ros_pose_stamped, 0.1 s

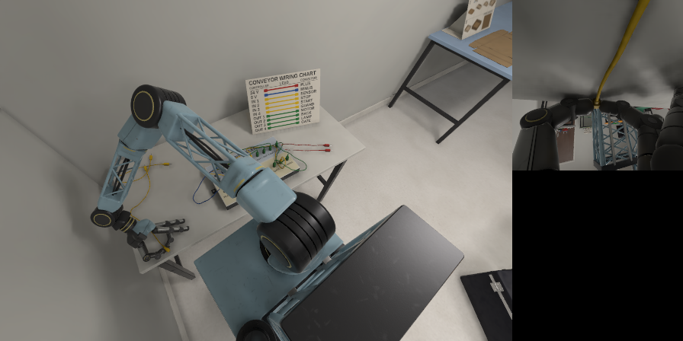R 392 338 8, -61 -30 -73, 33 -94 11, 7, tips 0 -18 156, 30 125 157, 0 12 159, -30 111 168. Base. Head -37 58. Camera -5 162 970, 43 -32 -85, -60 -80 0
pose: {position: {x: 0.3919, y: 0.3380, z: 0.0078}, orientation: {x: 0.921, y: 0.139, z: -0.347, w: 0.110}}
gripper: {position: 0.0068}
thumb: {thumb_x: 0.0000, thumb_y: -0.0180, thumb_z: 0.1562}
index: {index_x: 0.0303, index_y: 0.1249, index_z: 0.1568}
middle: {middle_x: 0.0000, middle_y: 0.0121, middle_z: 0.1585}
ring: {ring_x: -0.0303, ring_y: 0.1106, ring_z: 0.1685}
base: {forward: 0.0000, left: 0.0000, turn_left: 0.000}
head: {pan: -0.646, tilt: 1.009}

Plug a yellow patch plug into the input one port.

pose: {position: {x: 0.3913, y: 0.3374, z: 0.0106}, orientation: {x: 0.921, y: 0.144, z: -0.348, w: 0.103}}
gripper: {position: 0.0000}
thumb: {thumb_x: 0.0000, thumb_y: -0.0053, thumb_z: 0.1502}
index: {index_x: 0.0303, index_y: 0.1187, index_z: 0.1620}
middle: {middle_x: 0.0000, middle_y: -0.0080, middle_z: 0.1465}
ring: {ring_x: -0.0303, ring_y: 0.1089, ring_z: 0.1692}
